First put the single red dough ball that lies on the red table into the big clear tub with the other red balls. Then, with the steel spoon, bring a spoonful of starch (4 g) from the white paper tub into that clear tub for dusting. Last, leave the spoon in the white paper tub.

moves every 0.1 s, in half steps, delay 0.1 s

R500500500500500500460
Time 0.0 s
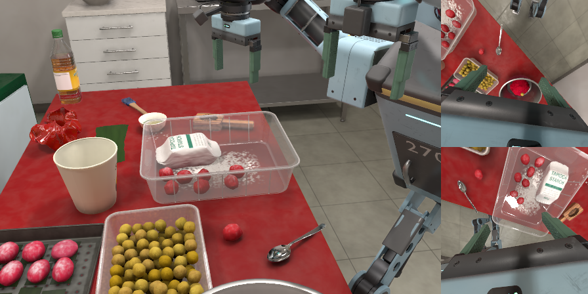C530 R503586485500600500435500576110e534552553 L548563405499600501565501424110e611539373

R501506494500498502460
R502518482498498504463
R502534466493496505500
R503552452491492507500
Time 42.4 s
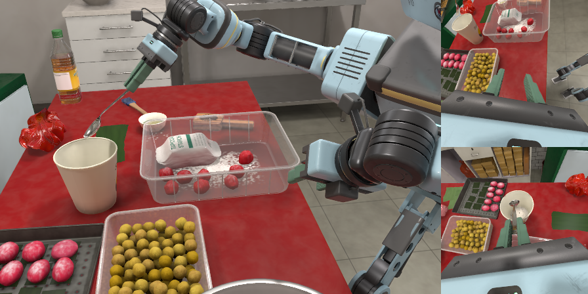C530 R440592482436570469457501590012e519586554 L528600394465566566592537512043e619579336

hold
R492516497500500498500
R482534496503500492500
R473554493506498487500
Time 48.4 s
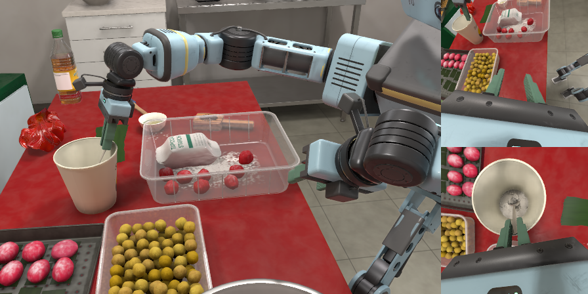C530 R422627475470594484457502590012e504583525 L528599394465566566592537512043e619579336

hold
hold
hold
hold
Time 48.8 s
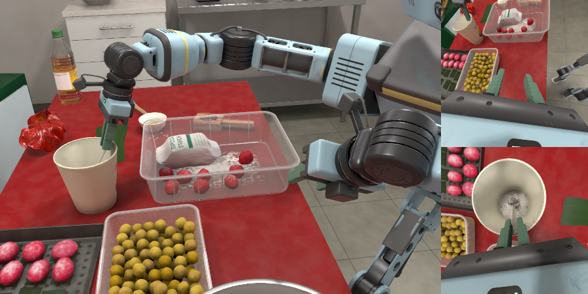C530 R422627475470594484457502590012e504583525 L528599394465566566592537512043e619579336

hold
hold
hold
hold
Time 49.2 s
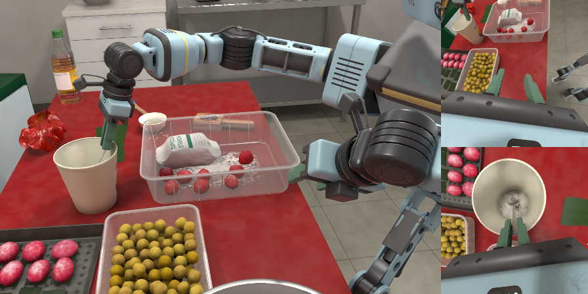C530 R422627475470594484457502590012e504583525 L528599394465566566592537512043e619579336

hold
hold
hold
hold
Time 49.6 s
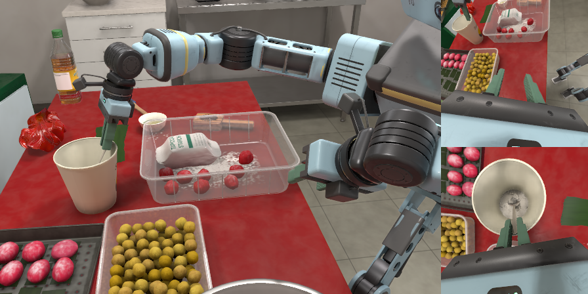C530 R422627475470594484457502590012e504583525 L528599394465566566592537512043e619579336

hold
hold
hold
hold
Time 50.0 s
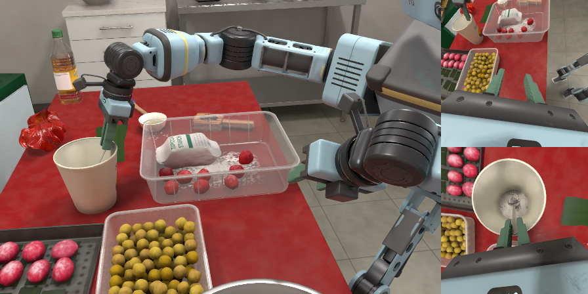C530 R422627475470594484457502590012e504583525 L528599394465566566592537512043e619579336

R506504501497500508500
R508508501492500519500
R504506500484498536500
R500496500476498550500
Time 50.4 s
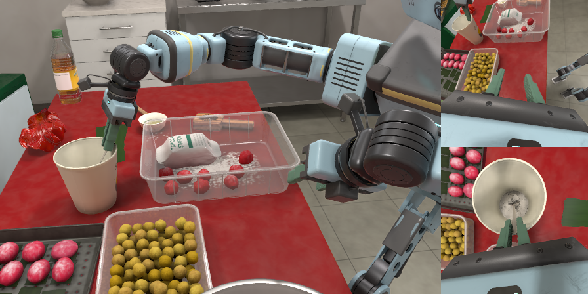C530 R423628475463591482457501590012e506584531 L528600394465566566592537512043e619579336

R514478504472498555500
R529466509472498555500
R533474512474498549500
R531492512479498544500
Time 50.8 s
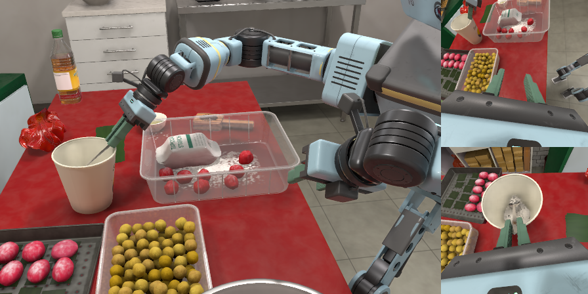C530 R426624477431565467457500590012e517591551 L528599394465566566592537512043e619579336

R525488507484498534500
R518456504490498517500
R513428506497500506500
R517418508
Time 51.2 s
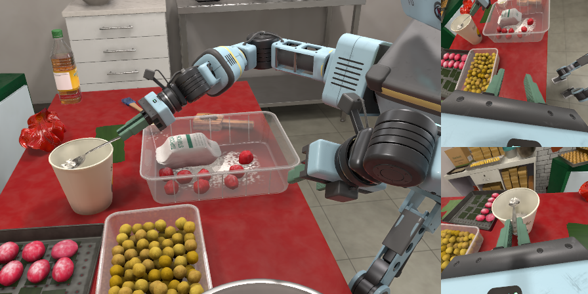C530 R431618479419541459455501590012e525595561 L528600394465566566592537512043e619579336

R524420517500496500500
R533432530500484500500
R541450543500474500500e546518539
R547472550500468500500e554520540
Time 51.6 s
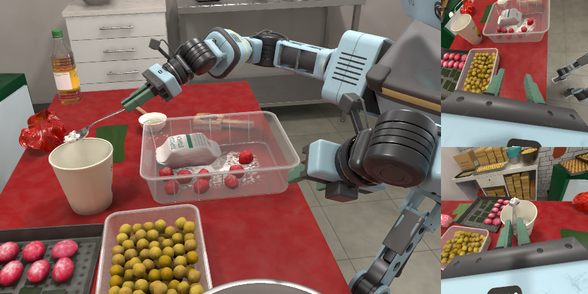C530 R437602483421541455451500587012e530597565 L528600394465566567592537512043e619579336

R546488552500466500500
R545496551500464500500
R545502549500464500500
R545510547500464500500
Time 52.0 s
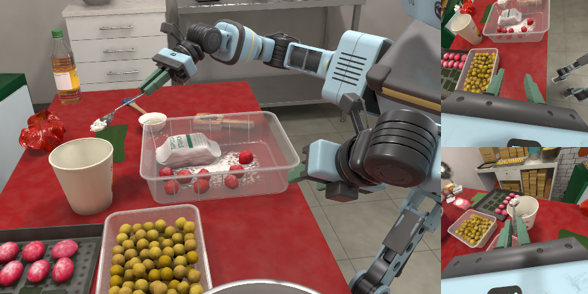C530 R447598494435541436430500572012e541602573 L528600394465566566592537512043e619579336

R545516545500462500500
R543524543500462498500
R540530541500462500500
R540536539500464500500e514516504
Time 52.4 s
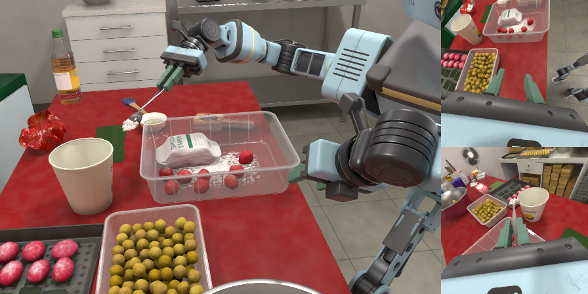C530 R457601504455541421413501549012e548608575 L528599394465566566592537512043e619579336

R540542539500464500500
R538546539500464500500
R534544536500464500500
R531540532500470498500
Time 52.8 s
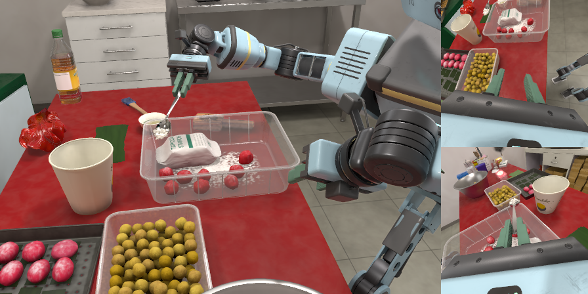C530 R465608512476541412404500527012e550612575 L528599394465566566592537512043e619579336

R524528523500478498500
R513514512500488500500
hold
hold
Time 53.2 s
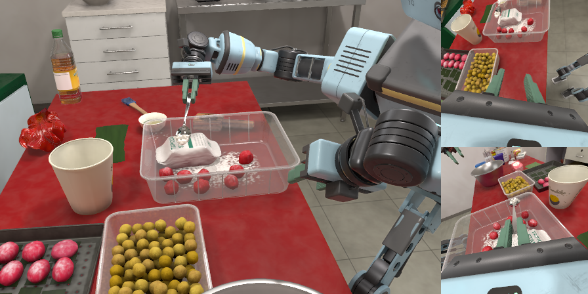C530 R471616518494541409400501506012e549613575 L528599394465566566592537512043e619579336

hold
hold
R499516494510500499500
R499532490523502497500
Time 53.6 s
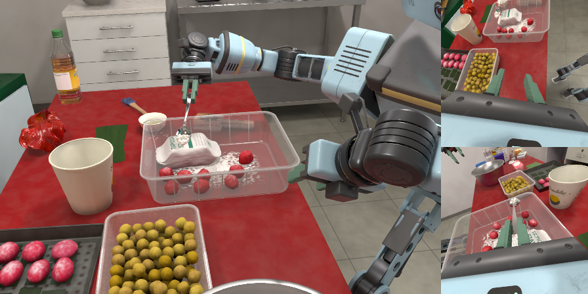C530 R471616518494541409400501506012e549613575 L528599394465566566592537512043e619579336

R500538486527504493500e496476504
R500536486528508485500e496472504
R501528488522522468500e494478501
R501516490513536453500
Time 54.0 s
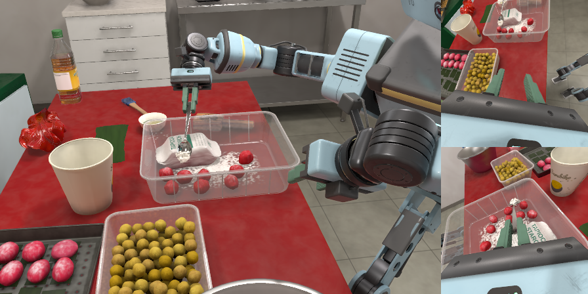C530 R471623515495558419401506510012e548609575 L528600394465566566592537512043e619579336

R501506492506544444500
R503502494503550438500
R503500494503552436500
R503500494503554436500
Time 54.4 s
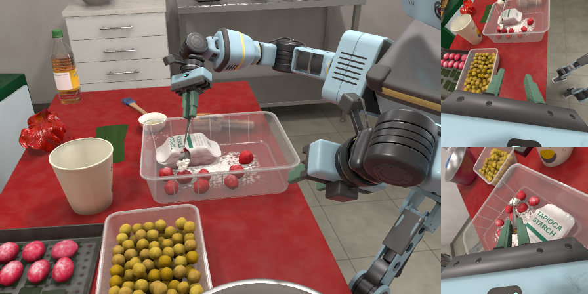C530 R471626513496565424419542541012e547605575 L528600394465566566592537512043e619579336

R501498494501554436500
R501496494497556437500
R500496496497558439500e500486502
R500494496497558441500
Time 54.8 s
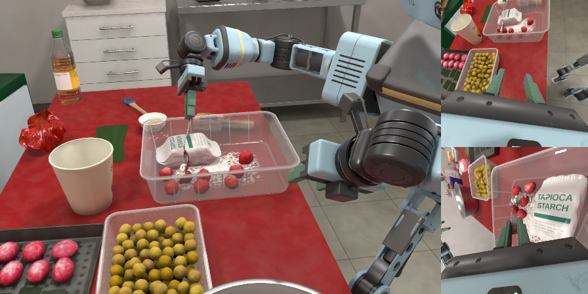C530 R472625512498568426470570565012e545603575 L528600394465566566592537512043e619579336

R500494496498554443500
R500496496498546449500
R498498498498536464500
R498498500499524476500
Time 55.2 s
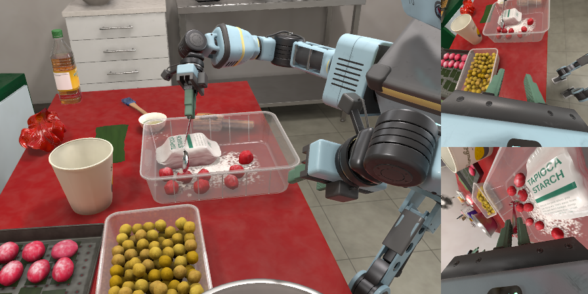C530 R472624511497568426527571565012e546601575 L528600394465566566592537512043e619579336

R500498500499512488500
R500498498500502498500
R500490500501492508500
R498478500500484520500
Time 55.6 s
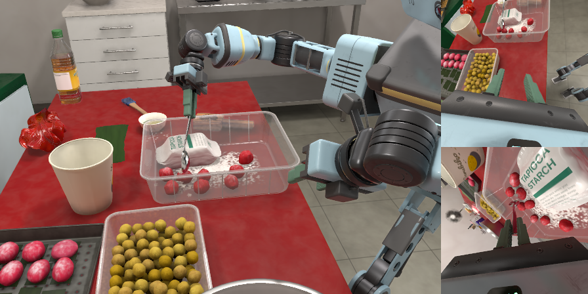C530 R471624511497568427542568561012e546600575 L528600394465566566592537512043e619579336

R494462497502474534500
R492448497505462549500e494496497
R487434492507454563500
R479428488512450572500
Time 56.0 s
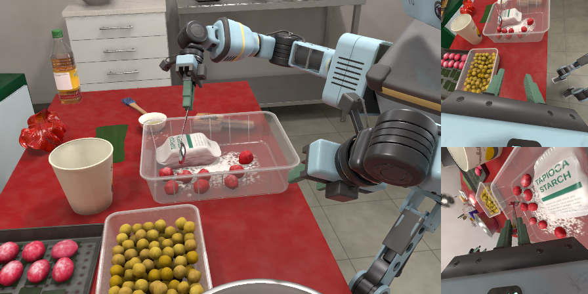C530 R471616510494568427511573567012e544600575 L528600394465566566592537512043e619579336

R464424476518456576500
R450426464522466575500
R439434453526478569500
R432442444529488562500
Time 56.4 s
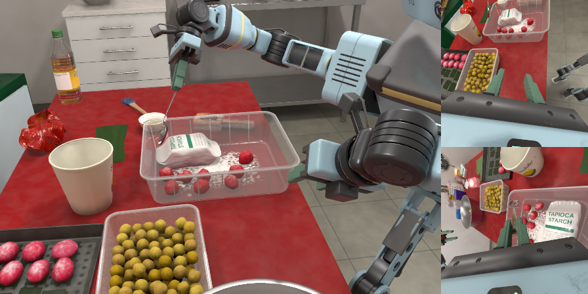C530 R463600506478570432451553570012e538598571 L528599394465566566592537512043e619579336

R427456437529504548500
R425472433526518533500
R429486434524528521500
R437494438519532512500
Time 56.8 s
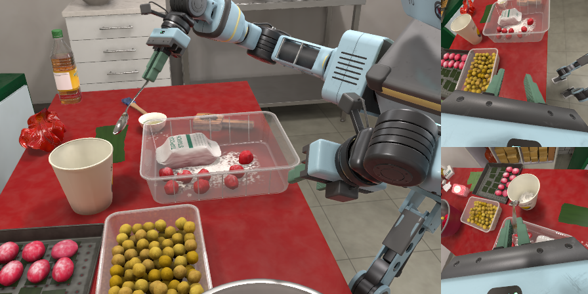C530 R450591494454570446438518576012e526592562 L528599394465566566592537512043e619579336

R451498452513528508500
R467502468509520505500e467488458
R483502486
R494504497500504500500
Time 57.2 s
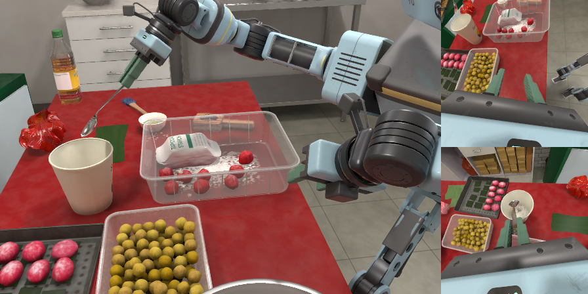C530 R437589481438572468454501589012e516586550 L528600394465566566592537512043e619579336

hold
hold
R499512492502510496500
R496522481503520494500
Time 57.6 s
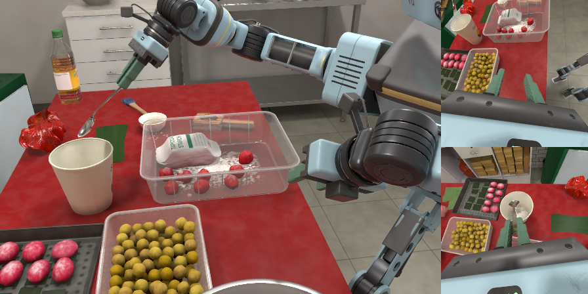C530 R436589481438572469456501590012e516586549 L528599394465566566592537512043e619579336

R493530473503528492500
R491534471501532490500
R491536471501532490500
R493534471503532490500
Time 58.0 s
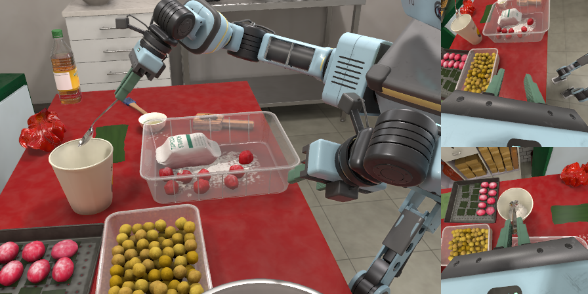C530 R435596476438576482475502597012e512584543 L528599394465566566592537512043e619579336

R493536471503532490500
R491538473501530488500
R482542478502524482500
R474544485501518476500
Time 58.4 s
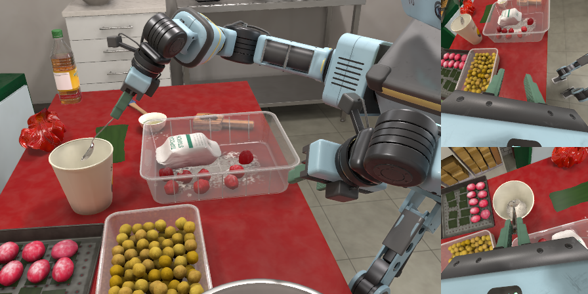C530 R433603470441581497496501600012e506582531 L528599394465566566592537512043e619579336

R468548494499510472500e479506437
R468548500497504472500
R473546503499502476500
R480540502500500484500
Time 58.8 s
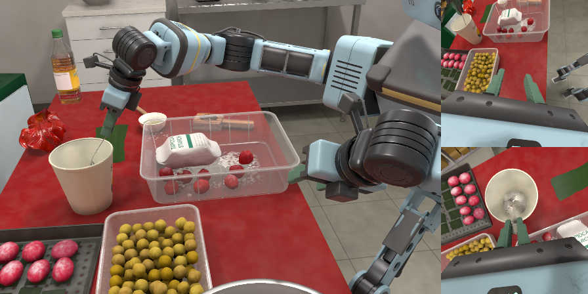C530 R427613468458591503507500600012e502583518 L528600394465566566592537512043e619579336

R488538503499500490500
R492532503499500494500
R496518502
hold
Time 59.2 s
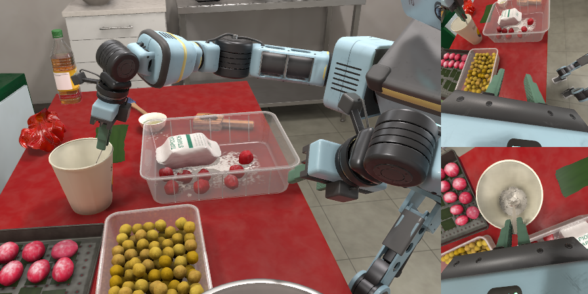C530 R423623468470595502508500600012e501585512 L528599394465566566592537512043e619579336

R500500500
hold
hold
hold
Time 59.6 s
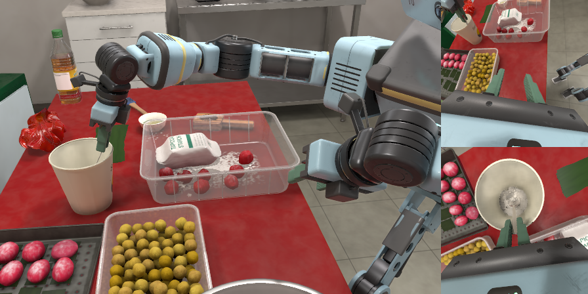C530 R423624468470595502508500600012e501585512 L528599394465566566592537512043e619579336

hold
hold
R500502500
R500506500
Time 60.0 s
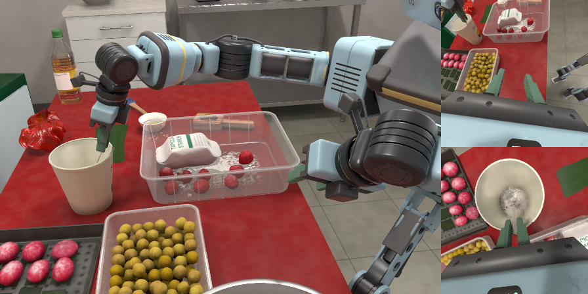C530 R423624468470595502508500600012e501585512 L528599394465566566592537512043e619579336

R500508500
R500506500
R500504500500500498500
R500506500
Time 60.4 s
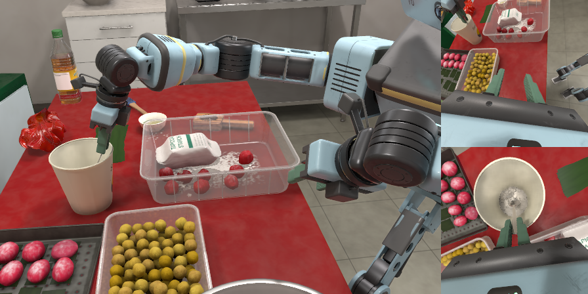C530 R423625468470595502508500600012e501585512 L528600394465566566592537512043e619579336

R500506500
R500506500
hold
R500500500
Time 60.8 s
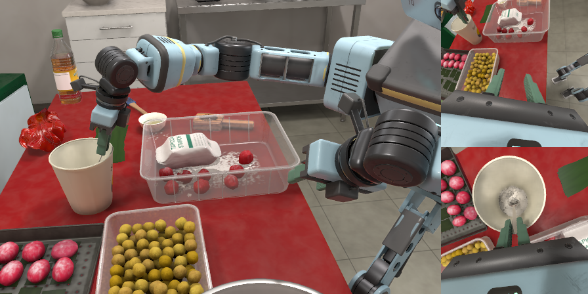C530 R423626468470595502508500600012e501586511 L528599394465566566592537512043e619579336

hold
hold
hold
hold
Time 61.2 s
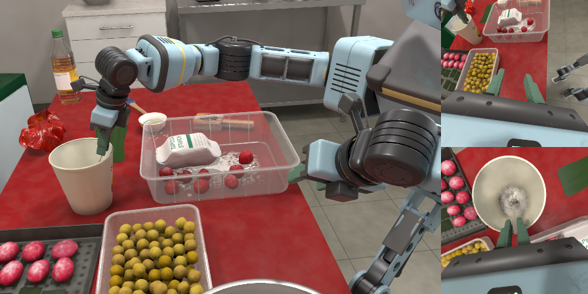C530 R423626468470595502508500600012e501586511 L528599394465566566592537512043e619579336

hold
hold
hold
hold
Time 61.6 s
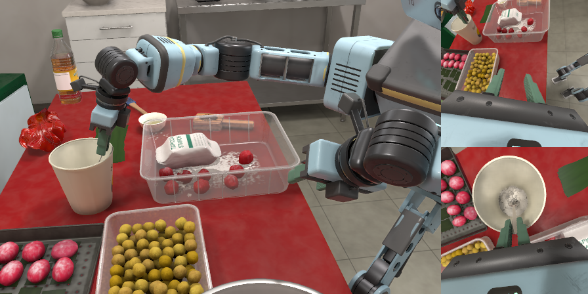C530 R423626468470595502508500600012e501586511 L528599394465566566592537512043e619579336

hold
hold
hold
hold
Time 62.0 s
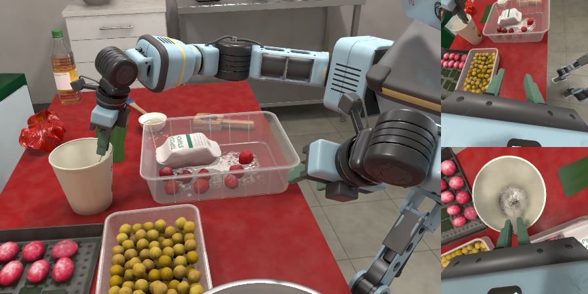C530 R423626468470595502508500600012e501586511 L528599394465566566592537512043e619579336

hold
hold
hold
hold
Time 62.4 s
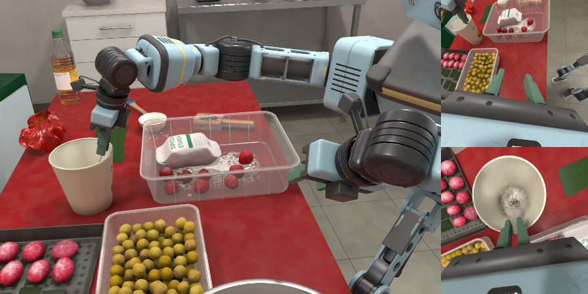C530 R423626468470595502508500600012e501586511 L528599394465566566592537512043e619579336

hold
hold
hold
hold
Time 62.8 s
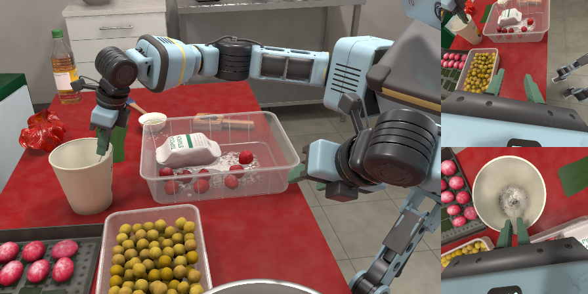C530 R423626468470595502508500600012e501586511 L528599394465566566592537512043e619579336

hold
hold
hold
hold
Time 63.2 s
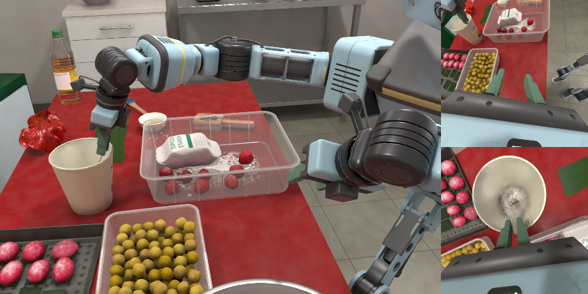C530 R423626468470595502508500600012e501586511 L528599394465566566592537512043e619579336

hold
hold
hold
hold
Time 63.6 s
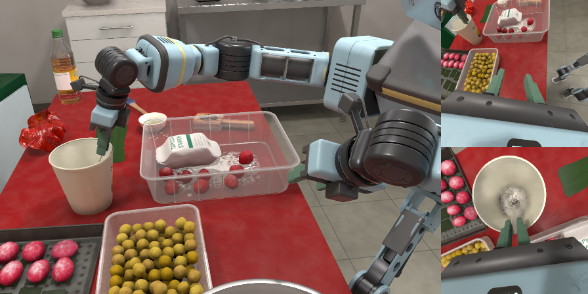C530 R423626468470595502508500600012e501586511 L528599394465566566592537512043e619579336

hold
hold
hold
hold
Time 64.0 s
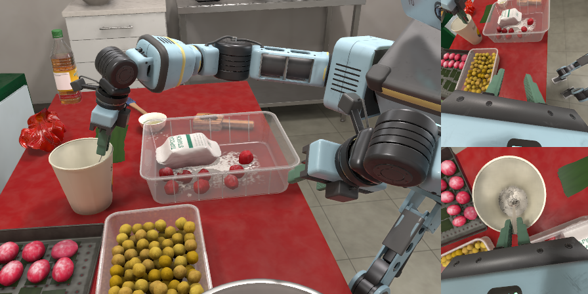C530 R423626468470595502508500600012e501586511 L528599394465566566592537512043e619579336

hold
hold
hold
hold
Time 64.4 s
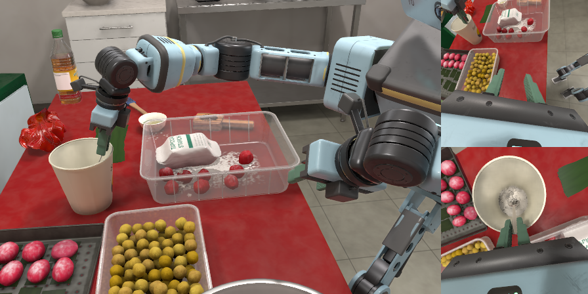C530 R423626468470595502508500600012e501586511 L528599394465566566592537512043e619579336

hold
hold
hold
hold
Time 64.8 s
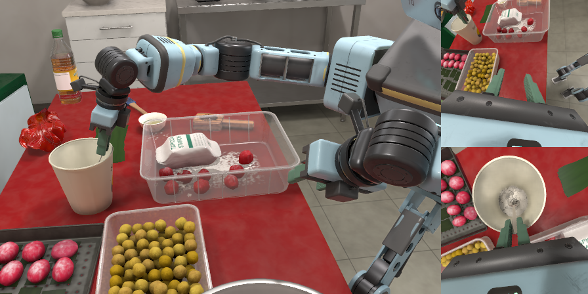C530 R423626468470595502508500600012e501586511 L528599394465566566592537512043e619579336

hold
hold
hold
hold
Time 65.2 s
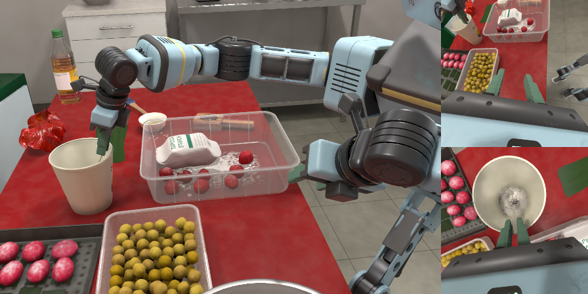C530 R423626468470595502508500600012e501586511 L528599394465566566592537512043e619579336

hold
hold
hold
hold
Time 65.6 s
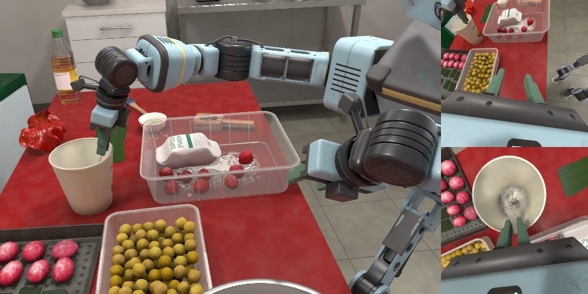C530 R423626468470595502508500600012e501586511 L528599394465566566592537512043e619579336

hold
R498508500500500514500
R496512498502500532500
R496508500503498547500
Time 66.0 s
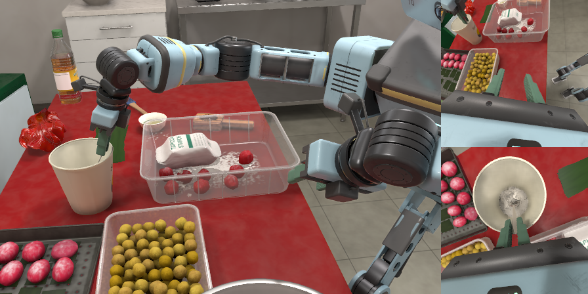C530 R422626468466594502508500600012e501586514 L528600394465566566592537512043e619579336

R498496498504498557500
R517484496505498563500e519506567
R535474494505498563500e520504559
R539478494503498563500
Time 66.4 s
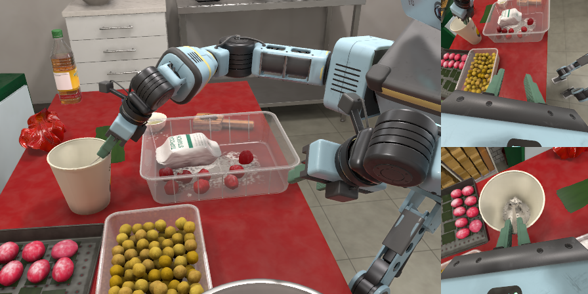C530 R423626468431573506508499600012e505589528 L528599394465566566592537512043e619579336

R535482494502500557500
R525462495502500536500e507492513 Le502500500
R516432498
R518414500
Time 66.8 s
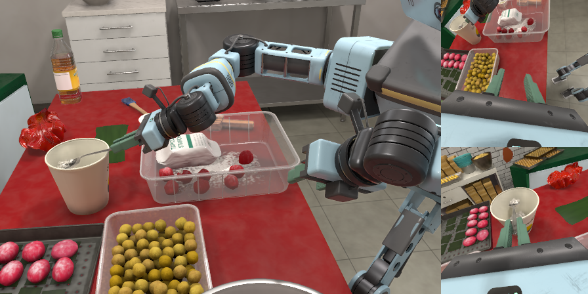C530 R430620467409541507507500600012e507590535 L528599394465566566592537512043e619579336

R526416503500498500500
R538428516500488502500
R551444534500480502500
R563466549500472500500
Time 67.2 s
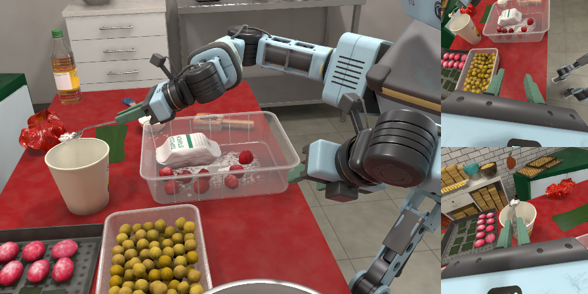C530 R435604467408540505505500600012e510585541 L528600394465566567592537512043e619579336

R568484556500466500500
R568494560500462500500
R566498560500462500500
R564500558500462500500e602562576
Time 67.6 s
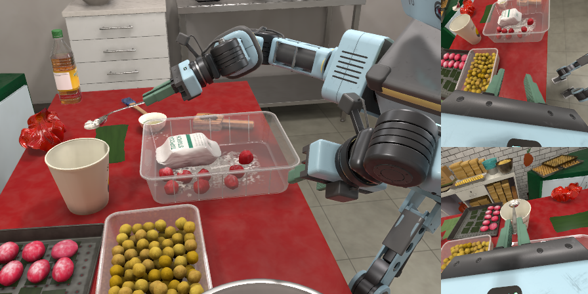C530 R449598478409539484482500598012e526594562 L528599394465566566592537512043e619579336

R564504558500462500500e608554563
R560508559500462498500
R558510557500464498500
R556512557500464500500
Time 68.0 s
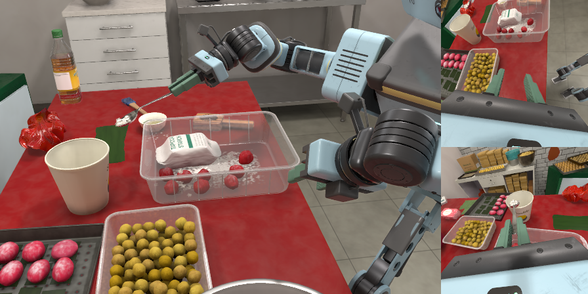C530 R465598493420540456452500588012e549607576 L528599394465566566592537512043e619579336

R554514556500462500500
R552514556498462500500
R550516554498464500500
R543516545500468500500
